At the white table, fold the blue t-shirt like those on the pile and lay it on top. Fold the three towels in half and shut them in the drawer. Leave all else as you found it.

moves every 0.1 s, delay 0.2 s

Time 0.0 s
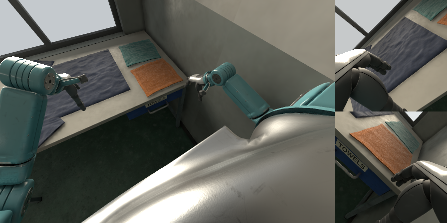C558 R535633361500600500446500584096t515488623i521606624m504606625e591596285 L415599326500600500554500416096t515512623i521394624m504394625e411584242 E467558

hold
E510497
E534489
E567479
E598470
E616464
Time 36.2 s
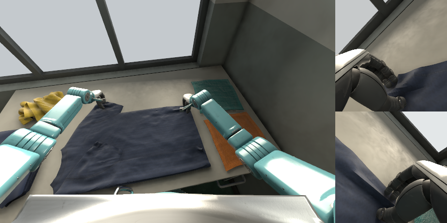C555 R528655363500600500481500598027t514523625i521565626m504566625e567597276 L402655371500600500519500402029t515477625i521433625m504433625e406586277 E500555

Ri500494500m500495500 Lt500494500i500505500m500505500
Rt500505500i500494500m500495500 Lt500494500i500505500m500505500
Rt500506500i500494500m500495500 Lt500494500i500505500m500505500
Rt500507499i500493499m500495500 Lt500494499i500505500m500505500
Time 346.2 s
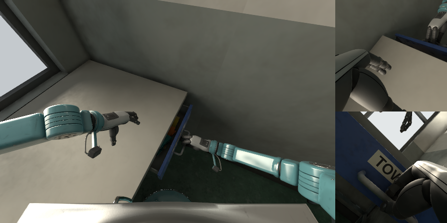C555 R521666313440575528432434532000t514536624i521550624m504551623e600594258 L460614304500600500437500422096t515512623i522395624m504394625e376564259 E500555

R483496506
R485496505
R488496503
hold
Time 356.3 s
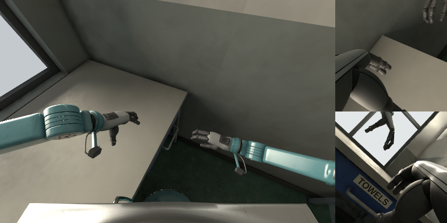C555 R536642306441575528432434532052t515513624i521580625m504581625e621577249 L460614304500600500437500422096t515512623i522395624m504394625e376564259 E500555

hold
hold
hold
hold
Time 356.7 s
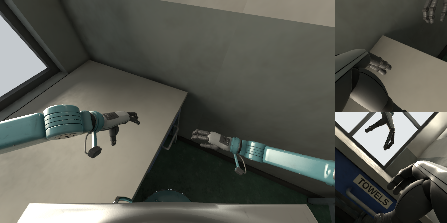C555 R536642306441575528432434532052t515513624i521580625m504581625e621577249 L460614304500600500437500422096t515512623i522395624m504394625e376564259 E500555

done
